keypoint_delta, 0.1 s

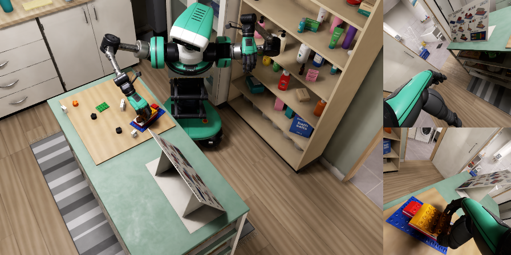R -239 1331 1175, 0 100 1, 80 1 -61, 57, tips 15 9 125, 24 82 125, 6 82 125, -10 43 56, -22 42 51. L 290 1135 1360, 0 100 -1, -6 1 100, 96, tips 15 12 123, 21 -106 124, 4 -106 125, -13 -107 122, -28 -104 102. Base. Camera 1412, 1 78 63, 100 -1 0

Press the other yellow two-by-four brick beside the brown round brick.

R500506499512499491488499509t502535493i499483498m499482496r500500500l500500500 L500500500500500500500500500t500500500
